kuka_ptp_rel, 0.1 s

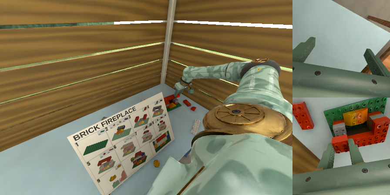R joints 69 99 -83 85 112 -60 22, 372 -668 840, 24 -9 -97, 35 94 0, 31. L joints 106 73 -78 137 147 -125 109, 351 290 1010, 0 0 -100, -1 100 0, 110. Torso joints 263. Base. Head -48 40. Camera 154 -63 1309, 51 -57 -64, -74 -67 0

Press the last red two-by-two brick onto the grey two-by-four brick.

R: GRIP(20.7)
